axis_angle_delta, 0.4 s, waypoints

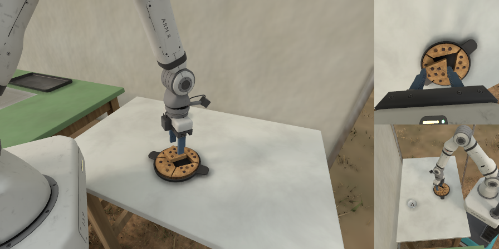R 438 144 65, -5 6 -100, 2 -100 -6, 52. Base. Camera 270 -317 469, 34 76 -56, 90 -43 -3

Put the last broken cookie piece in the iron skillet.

position: -0.2 0.2 0.1; rotation: 0.55 0.15 0.82 0.9; gripper: 7.5
base: 0.0 0.0 0.0
